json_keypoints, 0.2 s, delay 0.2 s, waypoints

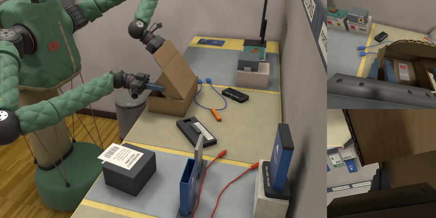R 805 -132 126, 99 9 -8, -9 100 0, 2. L 758 94 174, 82 5 -57, 5 -100 -1, 16. Base. Camera 1276 -1111 711, -36 76 -54, 91 41 -4
{"right": {"points": [686.4, -142.9, 135.8, 806.5, -143.5, 125.7, 804.5, -121.1, 125.6]}, "left": {"points": [659.7, 88.3, 242.7, 758.9, 75.8, 173.8, 757.0, 112.0, 174.1]}, "base": [0.0, 0.0, 0.000]}

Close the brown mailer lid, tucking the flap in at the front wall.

{"right": {"points": [686.8, -142.4, 135.3, 806.9, -142.3, 125.0, 805.0, -121.4, 125.0]}, "left": {"points": [667.0, 108.2, 270.3, 760.1, 89.1, 194.9, 761.7, 125.3, 196.3]}, "base": [-0.5, 0.1, -0.001]}
